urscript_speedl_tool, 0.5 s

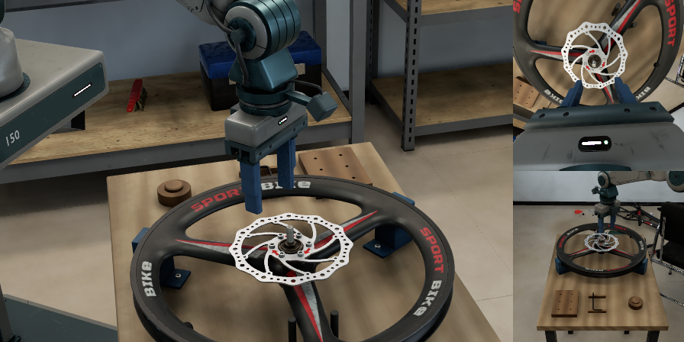R -9 569 930, 0 100 0, -60 0 -80, 60. Camera 745, -2 50 86, 100 5 0

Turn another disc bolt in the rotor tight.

speedl(in_tool([0.000, -0.013, -0.023, 0.00, 0.00, 0.00]), a=5)
rq_move(116)
